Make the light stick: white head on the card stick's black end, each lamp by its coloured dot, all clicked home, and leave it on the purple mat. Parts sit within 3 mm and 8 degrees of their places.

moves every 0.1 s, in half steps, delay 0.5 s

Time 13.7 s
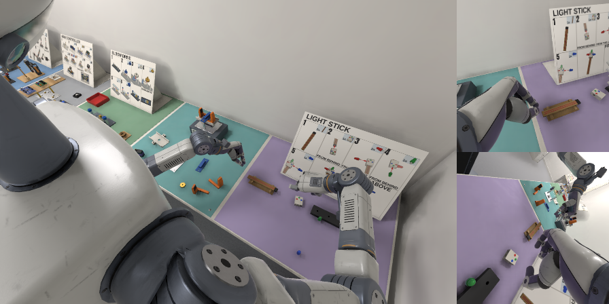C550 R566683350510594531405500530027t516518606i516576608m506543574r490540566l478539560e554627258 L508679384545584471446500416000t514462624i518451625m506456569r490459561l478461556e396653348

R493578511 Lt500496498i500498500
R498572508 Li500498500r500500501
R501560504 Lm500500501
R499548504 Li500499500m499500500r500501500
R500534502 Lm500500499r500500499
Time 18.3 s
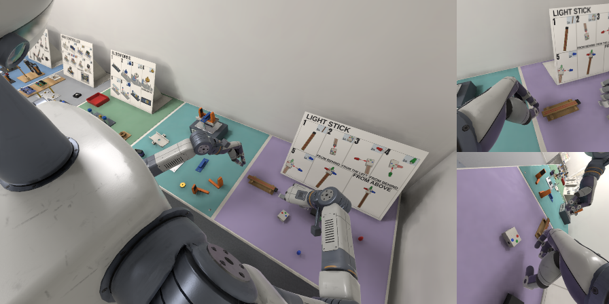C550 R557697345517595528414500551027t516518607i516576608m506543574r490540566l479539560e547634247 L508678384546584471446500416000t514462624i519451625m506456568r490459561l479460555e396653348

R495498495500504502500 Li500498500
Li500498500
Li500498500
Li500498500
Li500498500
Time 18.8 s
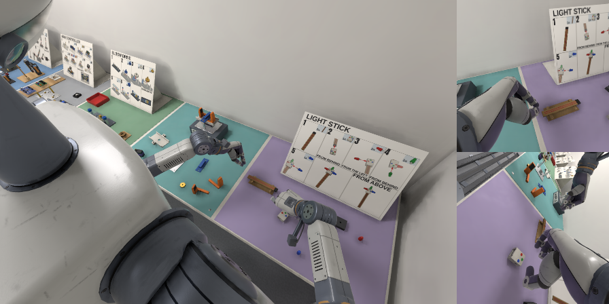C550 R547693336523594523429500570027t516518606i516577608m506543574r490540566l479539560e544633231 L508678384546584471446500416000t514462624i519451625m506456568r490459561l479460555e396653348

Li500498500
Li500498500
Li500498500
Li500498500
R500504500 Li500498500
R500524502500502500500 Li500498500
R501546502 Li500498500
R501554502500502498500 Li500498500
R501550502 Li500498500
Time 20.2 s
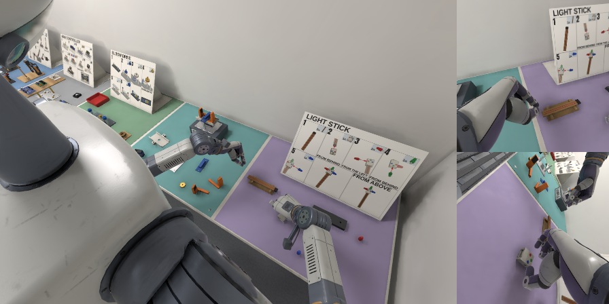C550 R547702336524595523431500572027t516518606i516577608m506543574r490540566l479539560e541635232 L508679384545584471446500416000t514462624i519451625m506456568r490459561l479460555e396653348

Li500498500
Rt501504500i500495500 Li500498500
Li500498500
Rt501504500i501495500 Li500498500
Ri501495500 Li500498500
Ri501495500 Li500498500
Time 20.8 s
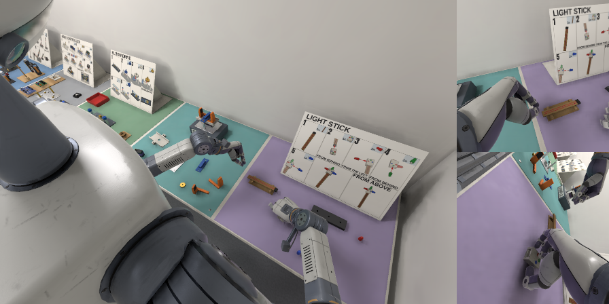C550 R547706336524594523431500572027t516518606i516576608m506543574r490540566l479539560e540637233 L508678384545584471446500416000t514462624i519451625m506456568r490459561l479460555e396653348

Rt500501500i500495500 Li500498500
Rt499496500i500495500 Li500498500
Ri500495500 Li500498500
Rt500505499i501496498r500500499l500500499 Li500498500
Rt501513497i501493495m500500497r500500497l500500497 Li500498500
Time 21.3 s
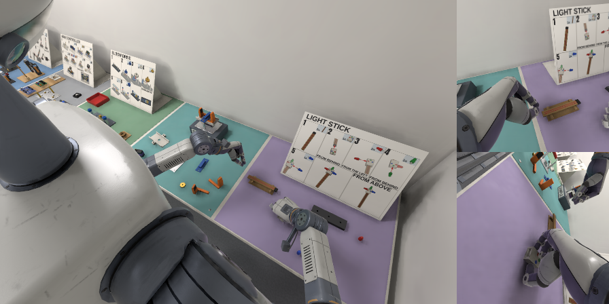C550 R547706336524594523431500572019t517522606i517569608m506543574r490540566l479539560e540637233 L508679384545584471446500416000t514462624i519451625m506456568r490459561l479460555e396653348

Rt502517495i502489493 Li500498500
Rm500500497r500500497l501500497 Li500498500
Rt501514495i503485493m500500497r500500497 Li500498500
Rm500500497r500500497l501501498 Li500498500
R500502500m500500497r500500497l500500498 Li500498500
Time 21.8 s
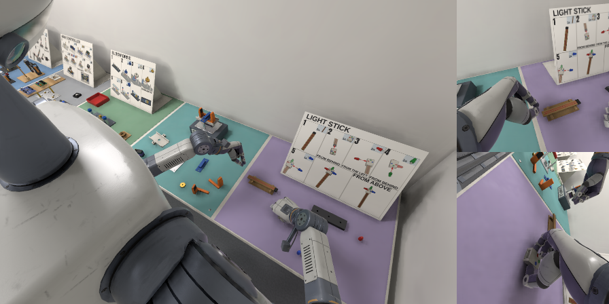C550 R547706336524594523431500572016t516522606i518563608m506543574r490540565l479539559e540637233 L508679384545584471446500416000t514462624i519451625m506456568r490459561l479460555e396653348

Li500498500
Rm500500497r500501497l500500498 Li500498500
R500500500 Li500498500
R500488502500504500500m500500497l500501498 L500502500i500498500
R500472502500508500500m500501498r499501499 Li500498500
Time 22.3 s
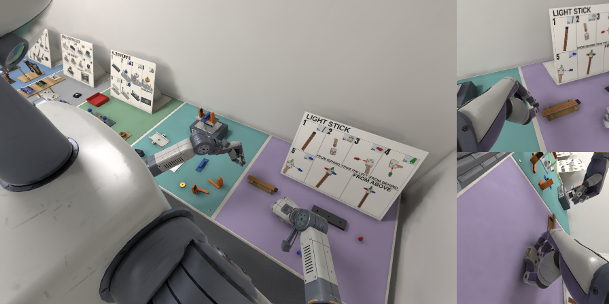C550 R547706336524594523431500572015t517525607i518565608m507544568r491540561l479540555e540637233 L508678384545584471446500416000t514462624i519451625m506456568r490459561l479460555e396653348

R501470506500518500500 L500506500i500498500
R502482509500526500500 L500508500i500498500
R501494513500532500500m500501499r500501499l500501499 L500510500i500498500
R503498515500536500500 L500510500i500498500
R503500515500540500500 L500512500i500498500
R503500513500540500500 L500514500i500498500
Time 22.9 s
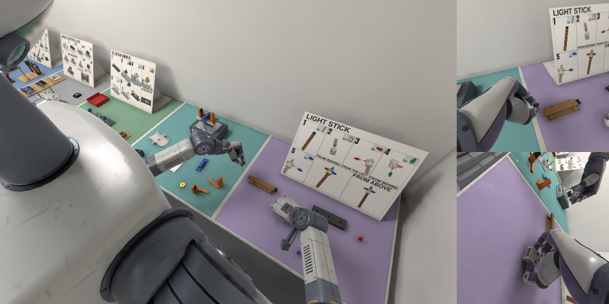C550 R547703336525594522433500574015t517525607i518566608m507544564r490541557l479541552e540637232 L508679384545584471446500416000t514462624i519451625m506456568r490459561l479460555e396653348

R503500513500540500500 L500512500i500498500
R503502513500538498500 L500512500499500498500i500498500
R503502515499538498500 L500512500i500498500
R503500515499538498500 L498512501i500498500
R505500515500540500500 L500512502i500498500
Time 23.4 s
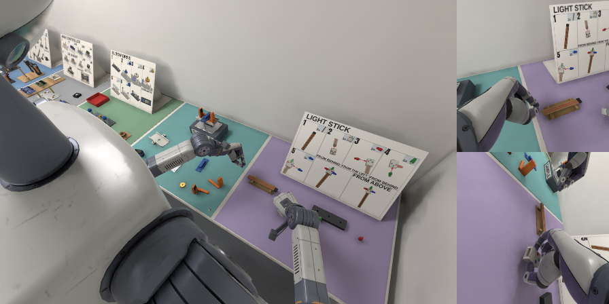C550 R548701339529595514457500590015t517525607i518566608m506545563r490542556l478542551e533641233 L508681385546584471446500416000t514462624i519451625m506456568r490459561l479460555e396653347

R505500514500540500500 L500512500i500498500
R503502513500538498500 L500512500i500498500
R503502515499538498500e458514537 L500512500
R504502519498538500500e487506538 L500516500
R508500527500538500500e504502542 L500524500
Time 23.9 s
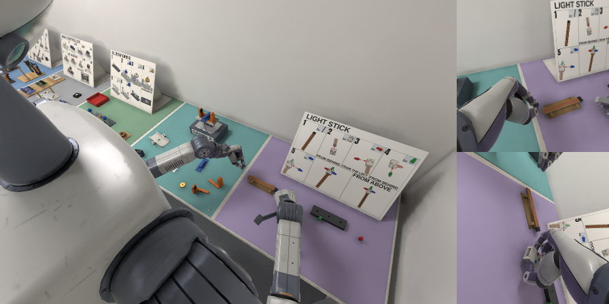C550 R549701342532595502491500600015t517525607i518566608m506545563r490542556l478542551e518650238 L508684385546583470446500416000t514462624i519451625m506456568r490459561l479460555e396653347

R512504536500538498500e505500555 L500536500499500498500
R514506546500536498500e506498567 L502546500
R507506549500528500500e511496564 L504546499499500498500
R500508541500520500500e517494551 L509540496
R496508526499512498500e515494530 L510528494
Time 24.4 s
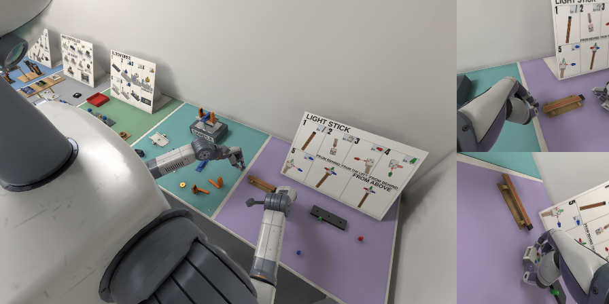C550 R550702346531595491526501596015t517525607i518566608m506545563r490542556l478542551e506654248 L508688385546583470446500416000t514462624i519451625m506456568r490459561l479460555e396653346

R495506513e513494515 L510516494
R495502505e507498504
L502502499
hold
hold
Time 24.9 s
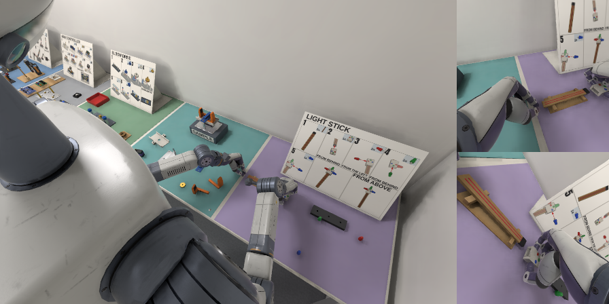C550 R552703356528594483552500585015t517525607i518566608m506545563r490542556l478542551e509653263 L509698384548582469446500416000t514462624i519451625m506456568r490459561l479460555e397653345

R500500502e506498499
R497500503t499513494r500501500e512496501 L502502499
R497500505499500498500e516496504
R494500507e516496504 L504502501i500497500
R492500506e514496503 L504500501i500497500
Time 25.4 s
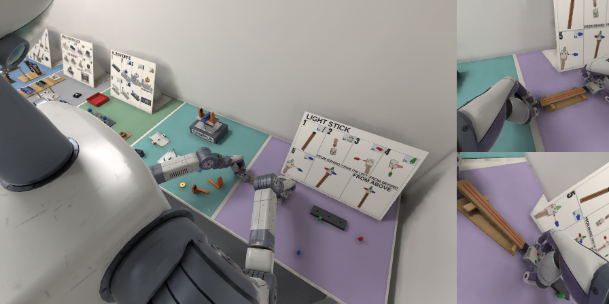C550 R552704358528594482554500584015t517525607i518566608m506545563r490542556l478542551e511653265 L510701384548582469446500416000t514462624i519451625m506456568r490459561l479460555e398654345

R490500506e512494503 Li500498500
R490500506e511494505 L500500498i500498500
R492498506e511496505 L500500498i500498500
R493500504e505498503 Li500498500
R493500504 Li500498500
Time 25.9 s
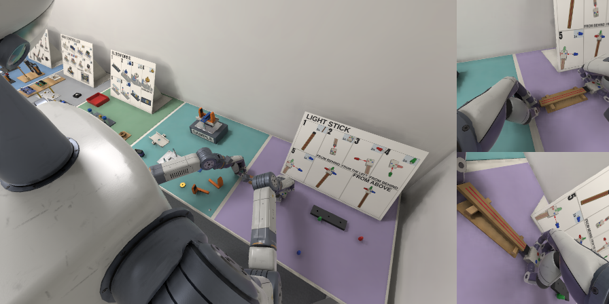C550 R551704359529594481554500584015t516526607i518566609m506545563r490543556l478542551e514652265 L511701384548582469446500416000t514462624i519451625m506456568r490459561l479460555e399654345

Li500498500
L502500499i500498500
hold
hold
R493500504 L507500496
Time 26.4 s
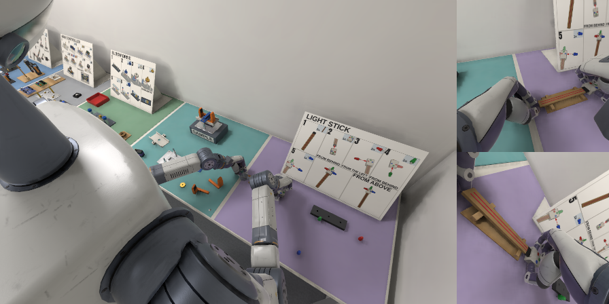C550 R549704360529594481554500584015t515526607i518566609m506545563r490543556l478542551e516651266 L511701383548582469446500416000t514462624i519451625m506456568r490459561l479460555e399654345

R488500507 L510500494i500497500e502500507
R486500509 L513498491t500497498i500497500e501498513
R483498510t504512494 L513498491i500497500e504498511
R481498512 L515498489i500497500e508500502
R478498513 L518498486i500497500e511502496
R480498514502498500500 L518498486499500498500e511502496
Le509500496
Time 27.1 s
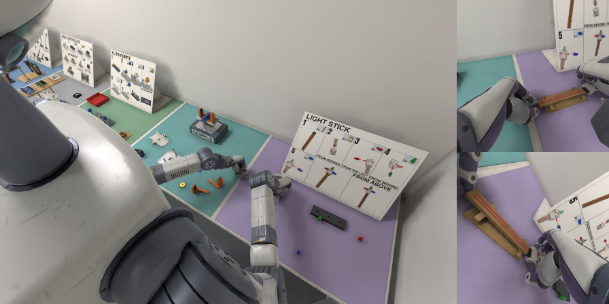C550 R548704361529594481554500584015t514526607i518566609m506545563r490543556l478542551e516651267 L512701383547583470446500416000t514462624i519451625m506456568r490459561l479460555e399654345

hold
hold
Li501496500
R486498509 Li501496500
R483498510 L513498489i500496500
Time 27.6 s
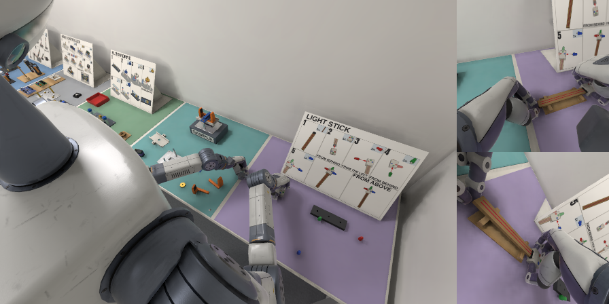C550 R547704362530593481555500584015t513526607i518566609m506545563r490543556l478542551e515651267 L513701383547583470447500416000t514463623i518452625m506456568r490459561l479460555e400653346

Li500496500
R483498510 Li500496500
Rt506512494 L513500491i501496500
Li501496500
Li500496500
L510496492i500496500
R493494504 L501490496i500496500
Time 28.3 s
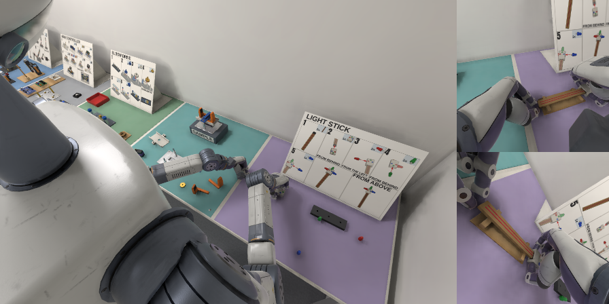C550 R546704362530593481554500584015t514526607i518566609m506545563r490543556l478542551e514651268 L513701382547583470447500415000t514463623i518452625m506456568r490459561l479460555e400653346

R500490498 L493480502500500500500i501497500
R500486490500502500500e509500490 L484468500i501497500
R494484480500506500500i502485492e510500484 L476460496
R478490464500508498500e505502470 L469456482t500504501i499491502m500500501r500500501l500501501
R461498449501510496500e504504458 L469456468t500516501i499478503m500500504r500501503l500501503
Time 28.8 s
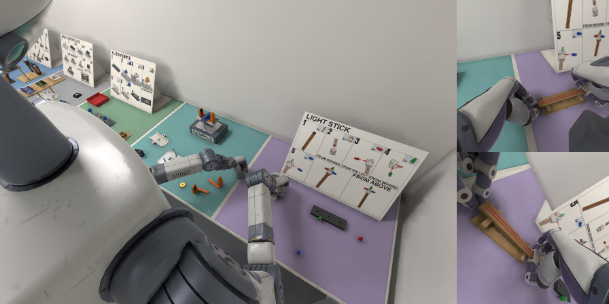C550 R546704362530593481554500584015t515526607i518566609m506545563r490543556l478542551e514651268 L513701382547583470447500415000t514463623i518452625m506456568r490459561l479460555e400653346

R452508441501512496500e492506455 L469460460t500524501i498468503m500500506r500502503l501502503
R455514446501512496500e479508460 L471466460i498477500r500501503l501501503
R466518461499508498500 L478478470t500510500i498485498r500500502
R481520477499506498500t499513494 L488488483t500502500i498495497
R492518492 Lt501499500i499499498
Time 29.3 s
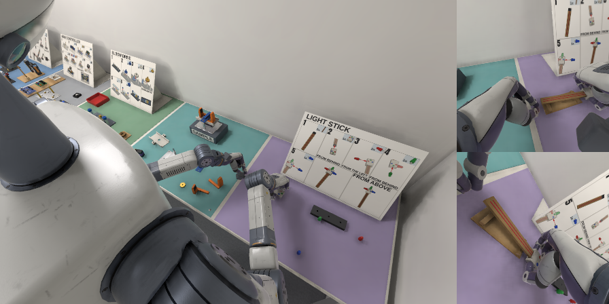C550 R544701358529594481557499582015t519525607i517565609m506545563r490543556l478542551e516651264 L509693381548583470447500415000t514463623i519450625m506456568r490459561l478460555e395653346

R498514500 Lr500500501
Li500502499
L500500500t500499500i500501500
R502504500
Lt500499500
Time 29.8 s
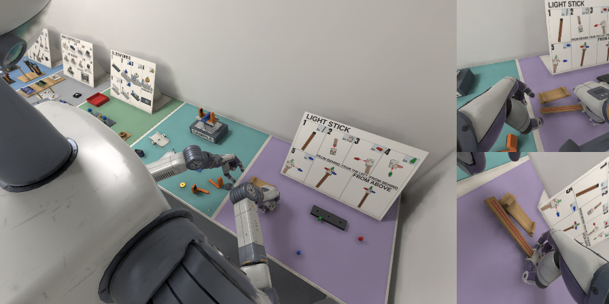C550 R534704346530593479563497577015t519525607i517565609m506545563r490543556l478542551e512653255 L502685373548583470447500415033t514486624i516421627m506456574r490460565l479462559e387653340

Li500501500
Rt500507498i501492497 Lt500498501
Rt501500500i500499500
Rt500498500i500502500 Lt500499500
Rt500495500i500504500
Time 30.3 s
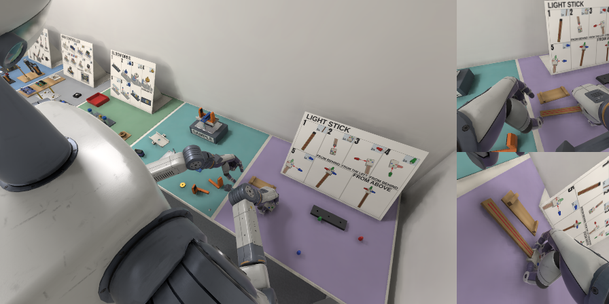C550 R534706346530593478564497577015t518525607i517566609m506545563r490543556l478542551e512653255 L502685373548583470447500415030t515484624i515422626m506456574r490460566l479462560e387653340

Rt499492500i499510499m500499503r500499502l500499501
Rt499492501i499510499m500499506r500498504l501497503
Rt498494500i499508499r500499503l501498505
Rt498496500i500501500m500500506r500499506l500499503
Rt499497499i500498500m500500505l500500502
Ri500497500m500499505r500499505l500500502
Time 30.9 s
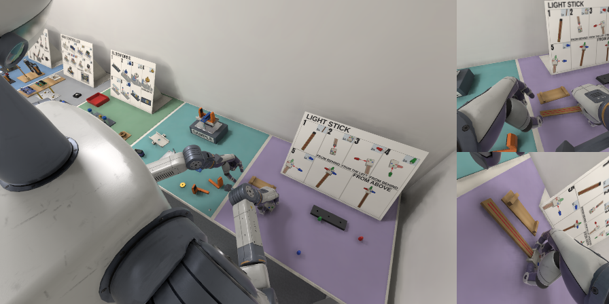C550 R534706346530593478564497577018t517523607i517568608m506545563r490543556l478542551e512653255 L502685373547583470447500415028t515482624i515423626m506456574r490460566l479462560e387653340

Rt501499499r500500502
Rr500500502l500500502
Rt501500499
R500498498l501500502
R507478498499498498500t502500499 L505500495
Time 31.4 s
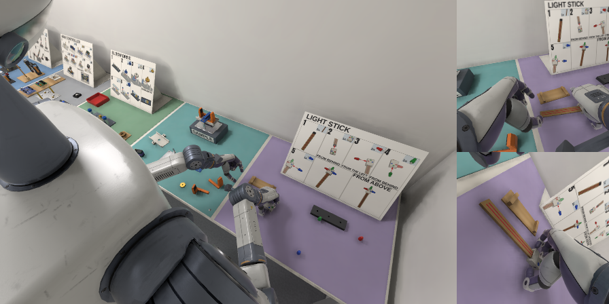C550 R534706346530593478564497577030t515516607i516576608m506544571r490541563l478539556e512653255 L502685373547583470447500415028t515483624i515423626m506456574r490460566l479462560e387653340

R518458494498494493500t501504499i500495500 L513502491501502502500
R538454488495488488500t501510500 L526504479505502505500
R558466481490486483500t500505500i500495500 L538506470506504508500
R574474476486482480500i500496500 L551508459506504510500e549506503
R582480474487478478500 L555510458507504512500e549502526
R585486473487478476500t500502500i500498500 L556512456507504512500e551498535
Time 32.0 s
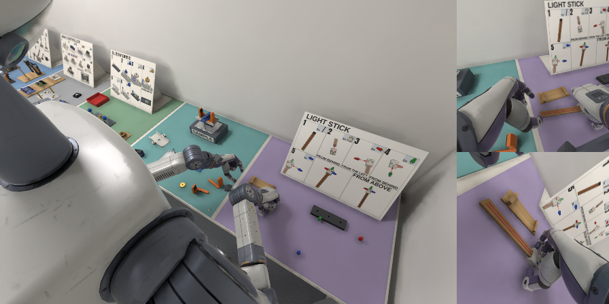C550 R535705346531593478563497577027t516517607i516575608m506543574r490540566l479539559e512653254 L503685372548583470447500415028t515483624i515423626m506456574r490460566l479462560e388653340

R585492473487478476500t500503500 L556514454507506512500e556496532
R585498471487478476500 L556520454507506512500e563498513
R585504471487478476500t500501499i500497499m500500499r500500499 L556524456508506510500e564500491
R581508472487478476500t501502500i500499500m499500500r499500500 L554526455508504510500e563498478
R574506475489480479500t501502499i501498499r500500499 L549522460508504510500
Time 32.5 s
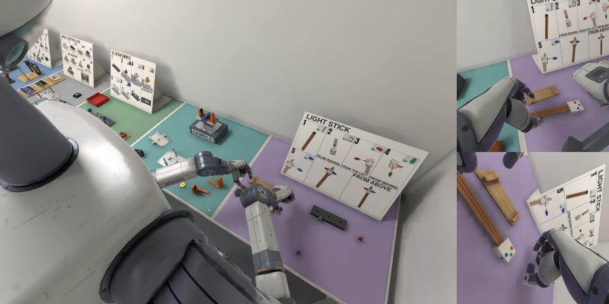C550 R550696341548584476551496586018t517523606i517568608m506543574r490540566l479539559e523649249 L513687364540587473444500417028t515483624i515423626m506456574r490460566l479462560e398654340

R558506481492484484500t501501500i500501500m500500501r500500501 L538518468506504508500
R538504487495490488500r500500501 L526512479
R518502494r499500500 L511506490501502502500
R507500498499498498500r500500499
L500500500
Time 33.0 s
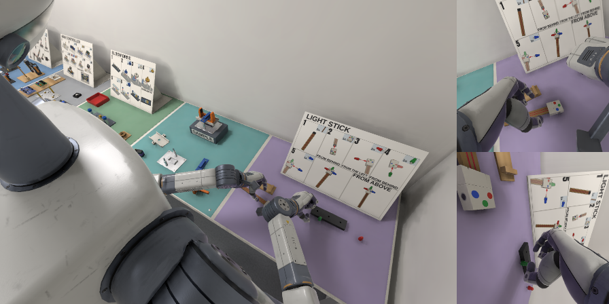C550 R573695334569569478532498595013t517526606i517565607m506543574r490540566l479539559e536641240 L527692353530593478440500420028t515483624i515423626m506456574r490460566l479462560e414654342

hold
hold
R502514499 L499514504500506500500
R506526499500502502500 L497528505500512498500
R506530499e500504508 L497532505499512498500
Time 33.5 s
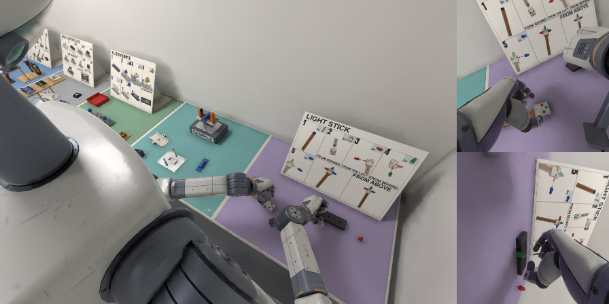C550 R583695331577561481524500597012t518527606i518566607m506543574r490540566l479539559e540638238 L532695348526595480438500421028t515483624i515423626m506456574r490460566l479462560e421653339

R504522499 L500524502
R502516499 L500516500500502500500
R500510500 L500510498
L500506498
L500502500
R500502500
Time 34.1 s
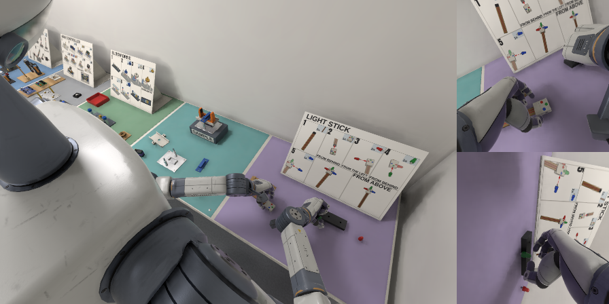C550 R584699330576562480525500597012t518527606i518566607m506543574r490540566l479539559e539639239 L532700348525594478434500425028t515483624i515423626m506456574r490460566l479462560e420653341

Rt500505500i500496500 Lt500495500i499506500
Li500506500
Ri501496500 Li500506500
Ri501495500 Lt500496500i500506500
Rt500501500 Lt500496500i500506500
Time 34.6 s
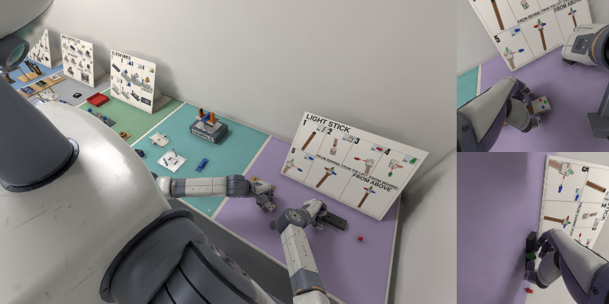C550 R584702330576562480525500597012t518527606i518566607m506543574r490540566l479539559e539639239 L532702348525594478433500426028t515483624i515423626m506456574r490460566l479462560e420653341

Rt500498500i500495500 Lt500496500i500507500
Rt500496500i500495500 Lt499496500i500507500
L500502500t500498500i500504499
Ri501495500 Lt500492498i501508497m500500498r500499498l500499499
Ri501495500 Lt501487497i502512496m500500497r500500497l501500497
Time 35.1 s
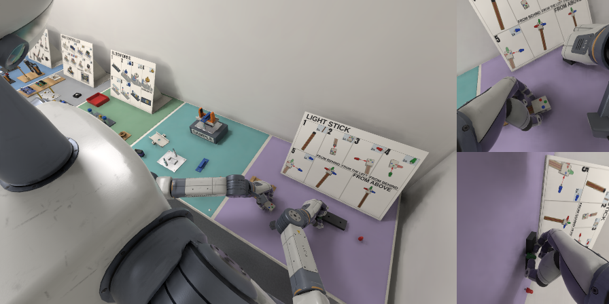C550 R584702330576562480525500597005t518532606i518562607m506543574r490540566l479539559e539639239 L532702348525594478433500426020t515478624i515431626m506456574r490460566l479462560e420653341

Ri501495500 Lt501486497i502513496m500500497r500500497l501500497
Rt500502500i500499500 Lt500491498i501508498m500500497r500500497l501500497
Rt500506499i500497498m500500498r500500498l500500499 Lt500490498i501510497m500500497r500500497l500500497
Rt501508498i501495497m500500497r500500497l500500497 Lt501489498i502511497m500500497r500500497
Ri501494496m500500497r500500497 Lt501488497i502512496m500500497r500500497l500500498
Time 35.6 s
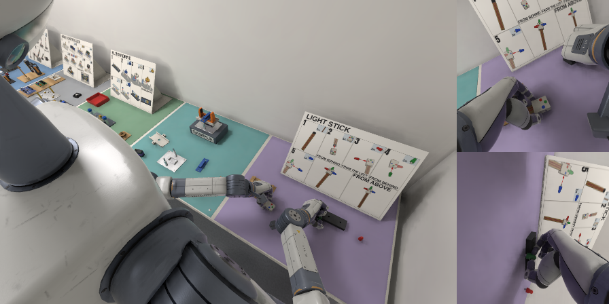C550 R584702330576562480525500597006t518529606i519556608m506543574r490540566l479539559e539639239 L532702348525594478433500426016t515476625i515435626m506456574r490460566l479461559e420653341

Ri501494496m500500497r500500497l501501497 Lt501490498i502510497m500500497r500499497l500499498
Rm500500497r500500497 Lt500494499i500506499m500500497
Rm500500497r500500497l501501498 Lt500495499i500505499m500500497l500499499
Rt500504497m500500497r500500497l500500498 Lm500500499r499498500l500499500
R502500500 L502498500
